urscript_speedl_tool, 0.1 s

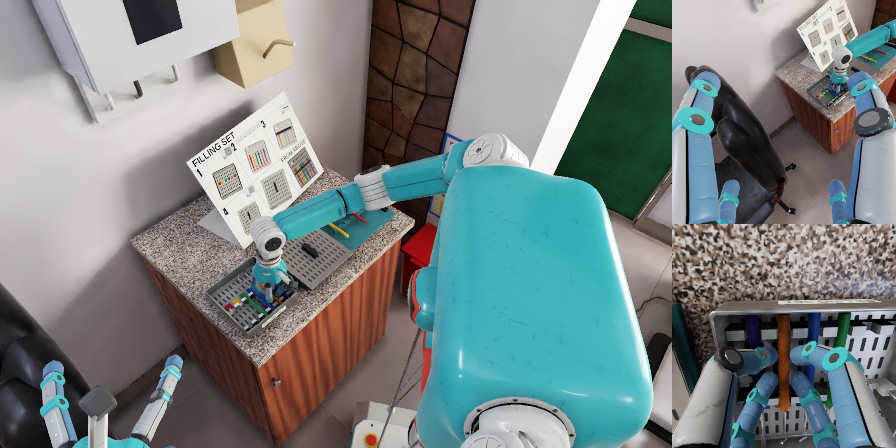R -164 1004 677, -5 100 -8, -100 -5 -2, 20, tips 0 -17 123, 17 0 123, 0 17 123, -17 0 123. L -211 452 159, -32 52 79, 75 -38 55, 126, tips 0 73 123, 73 0 123, 0 -73 123, -73 0 123. Base. Camera 1792, 1 74 68, 100 -1 0

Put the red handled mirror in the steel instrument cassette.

speedl(in_tool([-0.037, -0.029, -0.096, -0.03, 0.00, 0.00]), a=5) # right
rq_move(216) # right
set_thumb([0.000, 0.000, 0.000]) # right
set_index([0.000, 0.000, 0.000]) # right
set_middle([0.000, 0.000, 0.000]) # right
set_ring([0.000, 0.000, 0.000]) # right
speedl(in_tool([0.000, 0.000, 0.000, 0.00, 0.00, 0.00]), a=5) # left
rq_move(0) # left
set_thumb([0.000, 0.000, 0.000]) # left
set_index([0.000, 0.000, 0.000]) # left
set_middle([0.000, 0.000, 0.000]) # left
set_ring([0.000, 0.000, 0.000]) # left
set_base([0.000, 0.000, 0.00])
